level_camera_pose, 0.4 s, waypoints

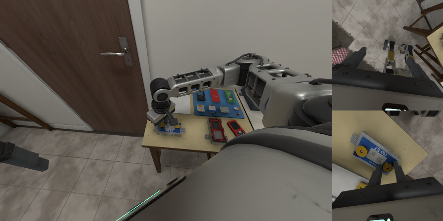R -18 442 273, 0 100 0, -72 0 -69, 32. L -294 231 23, 0 100 0, 87 0 50, 110. Base. Head -30 51. Camera 483, 0 78 63, 100 0 0
R496611318500600500428500431032 L427558256500600500587500550110 B500500500 E500500

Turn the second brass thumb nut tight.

R496611318500600500416500446000
